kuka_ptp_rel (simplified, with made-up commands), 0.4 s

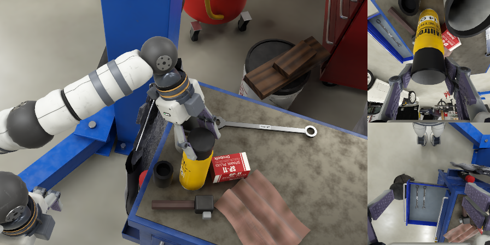R joints 169 2 66 63 -22 -107 57, 281 0 1201, 0 0 -100, 0 100 0, 120. L joints 151 -11 -63 56 71 -92 -60, 527 283 1172, 47 -22 -86, 42 91 0, 58. Torso joints 427. Camera 523 -158 2023, -4 49 -87, 97 21 7

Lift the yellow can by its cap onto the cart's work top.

R: PTP_REL {A1 0.06, A2 0.00, A3 0.02, A4 -0.03, A5 0.00, A6 -0.04, A7 0.01}
R: GRIP(120.0)
L: PTP_REL {A1 0.13, A2 -0.64, A3 0.31, A4 1.70, A5 0.14, A6 0.85, A7 -0.92}
L: GRIP(77.4)
